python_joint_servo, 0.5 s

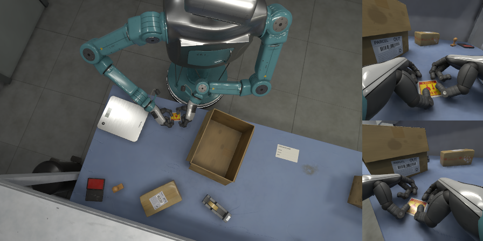R joints 10 69 -40 120 43 -8 60, 404 -191 3, -5 72 -69, 100 7 0, 6, tips 17 31 106, 18 63 108, 6 43 74. L joints 52 6 -94 101 -19 -68 130, 407 -168 2, 11 -70 -71, -99 -14 -1, 23, tips 16 -20 106, 16 -73 108, 6 -44 74. Torso joints 129. Camera 665 -159 1128, -21 1 -98, 7 100 -1
right.servo_j([0.166, 1.198, -0.701, 2.091, 0.745, -0.132, 1.039])
right.gripper.move(0.006)
right.move_thumb(0.017, 0.031, 0.106)
right.move_index(0.018, 0.063, 0.108)
right.move_middle(0.006, 0.043, 0.074)
left.servo_j([0.900, 0.101, -1.643, 1.763, -0.331, -1.188, 2.269])
left.gripper.move(0.023)
left.move_thumb(0.016, -0.020, 0.106)
left.move_index(0.016, -0.073, 0.108)
left.move_middle(0.006, -0.044, 0.074)
torso.move(0.129)

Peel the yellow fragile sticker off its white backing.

right.servo_j([-0.015, 1.140, -0.518, 2.130, 0.651, -0.182, 1.088])
right.gripper.move(0.021)
right.move_thumb(0.016, 0.021, 0.106)
right.move_index(0.016, 0.074, 0.107)
left.servo_j([0.929, 0.126, -1.659, 1.783, -0.279, -1.119, 2.219])
left.move_index(0.017, -0.073, 0.107)
